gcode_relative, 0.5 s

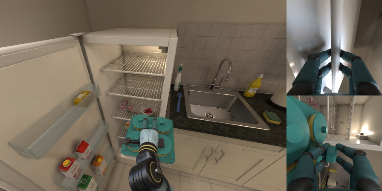R 475 -31 734, 97 -12 -20, 20 2 98, 11, tips 19 -16 131, 19 11 130, -19 11 129, -19 -19 132. L 347 526 630, 76 -65 0, 65 76 0, 0, tips 19 6 130, 19 -3 131, -19 -2 130, -19 7 129. Base. Head 0 34. Camera 144 3 1112, 82 0 -57, 0 -100 0

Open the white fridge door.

T1 G91 G1 X-0.3 Y-0.2 Z0.1 A0.0 B0.0 C0.0 S0.1
T2 G91 G1 X-7.7 Y-5.4 Z0.3 A0.1 B-0.2 C-1.3 S0.1
M100 (base) 20.7 -3.1 1.3
